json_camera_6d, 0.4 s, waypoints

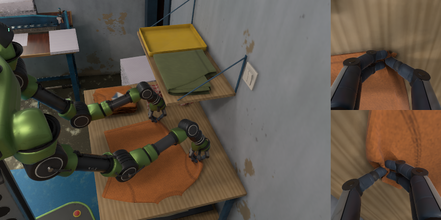R 164 249 1484, -5 71 70, -99 -11 5, 0, tips 0 -7 142, 12 6 144, -12 6 144. L -48 54 1668, -5 71 70, 98 -8 16, 0, tips 0 7 142, 12 -6 143, -12 -7 143. Base. Camera 2057, 6 -72 -70
{"right": {"position": [0.164, 0.249, 1.484], "rotation": [-0.111, 0.691, -0.714, -0.993, -0.111, 0.047], "gripper": 0.000, "thumb": [0.000, -0.007, 0.142], "index": [0.012, 0.006, 0.144], "middle": [-0.012, 0.006, 0.144]}, "left": {"position": [-0.048, 0.054, 1.668], "rotation": [-0.168, -0.696, 0.698, 0.985, -0.082, 0.155], "gripper": 0.000, "thumb": [0.000, 0.007, 0.142], "index": [0.012, -0.006, 0.143], "middle": [-0.012, -0.007, 0.143]}, "base": [0.000, 0.000, 0.000]}

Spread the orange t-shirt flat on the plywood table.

{"right": {"position": [0.158, 0.252, 1.488], "rotation": [-0.111, 0.689, -0.716, -0.992, -0.115, 0.043], "gripper": 0.000, "thumb": [0.000, 0.010, 0.133], "index": [0.012, -0.006, 0.138], "middle": [-0.012, -0.007, 0.138]}, "left": {"position": [-0.055, 0.058, 1.671], "rotation": [-0.168, -0.695, 0.699, 0.984, -0.075, 0.161], "gripper": 0.000, "thumb": [0.000, -0.009, 0.133], "index": [0.012, 0.006, 0.138], "middle": [-0.012, 0.006, 0.138]}, "base": [0.000, 0.000, 0.000]}
